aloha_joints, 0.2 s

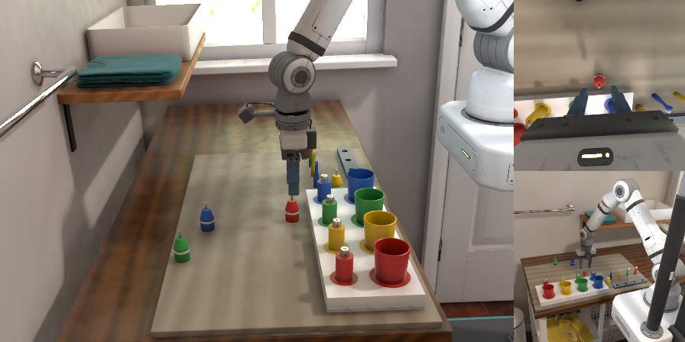R joints -22 38 108 0 33 22, 540 192 93, 1 0 -100, -1 -100 0, 44. Torso joints 564. Base. Camera 606 1225 570, 0 -92 -40, -100 1 -4
[-0.381, 0.672, 1.882, -0.004, 0.582, 0.389, 0.40, 0.564, 0.000, 0.000, 0.000]

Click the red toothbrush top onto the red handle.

[-0.381, 0.680, 1.882, -0.004, 0.573, 0.389, 0.40, 0.564, 0.000, 0.000, 0.000]
